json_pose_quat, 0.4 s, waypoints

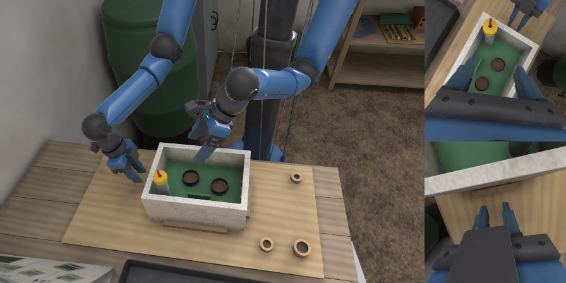R 591 -244 99, -7 30 -95, 97 24 0, 28. L 539 -51 265, 29 -44 -85, -83 -55 0, 75. Base. Camera 968 183 850, -60 -26 -76, -38 93 -2
{"right": {"position": [0.591, -0.244, 0.099], "rotation": [0.122, -0.610, -0.777, -0.098], "gripper": 0.028}, "left": {"position": [0.539, -0.051, 0.265], "rotation": [0.128, 0.847, -0.456, 0.240], "gripper": 0.075}, "base": [0.000, 0.000, 0.000]}

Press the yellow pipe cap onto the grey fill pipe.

{"right": {"position": [0.591, -0.244, 0.098]}, "left": {"position": [0.530, -0.042, 0.267], "rotation": [0.128, 0.847, -0.458, 0.236]}}
